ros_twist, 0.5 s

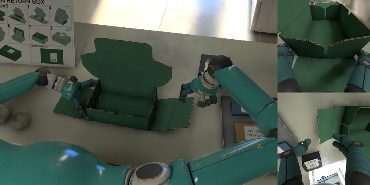R 536 -271 138, 19 31 -93, -6 95 30, 58, tips 0 -43 145, 12 31 147, -12 32 147. L 549 115 25, 2 -91 -42, -100 1 -6, 126, tips 0 91 134, 12 -84 139, -12 -81 141. Base. Camera -245 -333 1061, 63 21 -75, 25 -97 -6

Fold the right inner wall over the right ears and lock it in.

right_twist: {linear: {x: 0.001, y: -0.017, z: -0.015}, angular: {x: 0.08, y: -0.01, z: 0.01}}
right_gripper: {position: 0.024}
right_thumb: {thumb_x: 0.000, thumb_y: 0.036, thumb_z: 0.000}
right_index: {index_x: 0.000, index_y: -0.020, index_z: 0.000}
right_middle: {middle_x: 0.000, middle_y: -0.021, middle_z: 0.000}
left_twist: {linear: {x: 0.000, y: 0.000, z: 0.000}, angular: {x: 0.00, y: 0.00, z: 0.00}}
left_gripper: {position: 0.126}
left_thumb: {thumb_x: 0.000, thumb_y: 0.000, thumb_z: 0.000}
left_index: {index_x: 0.000, index_y: -0.003, index_z: -0.002}
left_middle: {middle_x: 0.000, middle_y: 0.000, middle_z: 0.000}
cmd_vel: {linear: {x: 0.000, y: 0.000}, angular: {z: 0.000}}
